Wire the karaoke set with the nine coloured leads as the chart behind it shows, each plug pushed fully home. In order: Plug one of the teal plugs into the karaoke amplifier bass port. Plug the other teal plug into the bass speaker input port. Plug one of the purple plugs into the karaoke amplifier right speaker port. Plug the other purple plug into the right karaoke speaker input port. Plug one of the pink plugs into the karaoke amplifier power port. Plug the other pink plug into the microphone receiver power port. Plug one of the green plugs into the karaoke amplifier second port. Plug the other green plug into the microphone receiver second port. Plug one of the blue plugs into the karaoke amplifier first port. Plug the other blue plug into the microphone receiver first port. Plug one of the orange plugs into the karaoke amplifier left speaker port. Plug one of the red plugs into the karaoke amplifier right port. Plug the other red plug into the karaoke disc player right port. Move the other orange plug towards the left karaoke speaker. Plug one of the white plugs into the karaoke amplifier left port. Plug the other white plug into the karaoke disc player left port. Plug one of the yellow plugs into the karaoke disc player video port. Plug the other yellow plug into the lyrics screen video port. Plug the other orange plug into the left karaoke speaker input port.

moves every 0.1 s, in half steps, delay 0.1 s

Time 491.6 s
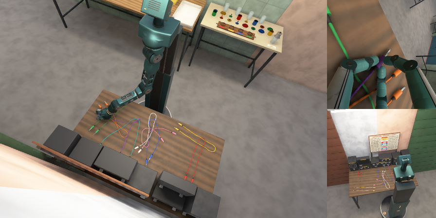C562 R400841413429564529503462592013t500485652i511506652m486508652e497782447

Rt500509496i491495495m512493494
R503498501
R500490500t500507497i498499499m510494495
R500480500t500506498i499500500m509495496
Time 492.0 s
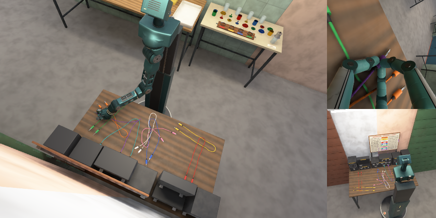C562 R401840413429564529503462592006t500486652i504502648m487507652e497782447

R500472500i501501501m508496496
R500466500t500506498
R500464500t500504498i502501501m506497497
R500478500i503502502m505497498
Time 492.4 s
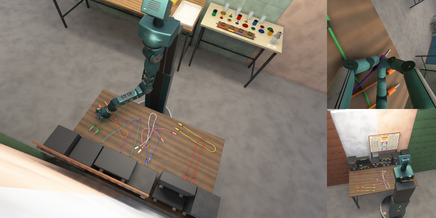C562 R401834413429564529503462592007t500486652i505503649m487507652e498782448

hold
hold
hold
hold
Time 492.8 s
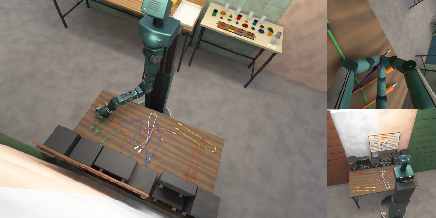C562 R401832413429564529503462592009t500486652i507504650m487508653e498782448

hold
R500498500
hold
hold
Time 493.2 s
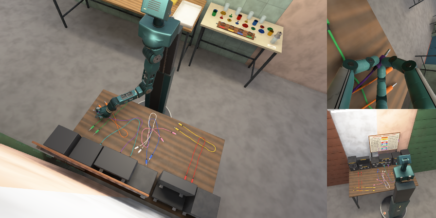C562 R401832413429564529503462592009t500486652i508504650m487508653e498782448

hold
R497498514500508500500
R497496528500520500500
R494494537500528500500
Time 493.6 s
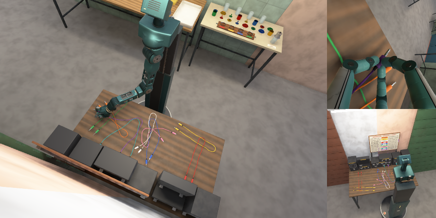C562 R400832415430564532507462592009t500486652i508504650m487508653e498782448

R492496543500530500500
R494498546502532499500
R494502546502532499500
R494508537501526502500
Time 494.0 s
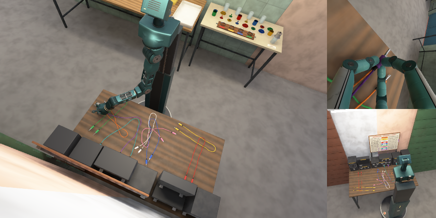C562 R399832426441564549530461587009t500486652i508504650m487508653e495782447

R495512528501520502500
R497518519500514500500
R498520512500508500500t500503499m506497497
R500516504
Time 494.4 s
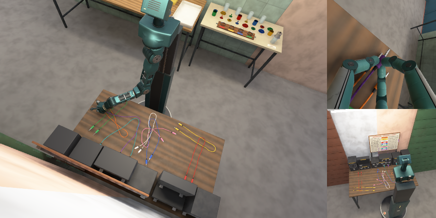C562 R399835431447564555540461583009t500486652i508504650m487508653e494782446

R500512500t500502499m505498498
R500516500t500501499m501499499
R500518500t500500499m499500500
R499514503501500502500t500499500i501501500m498501500
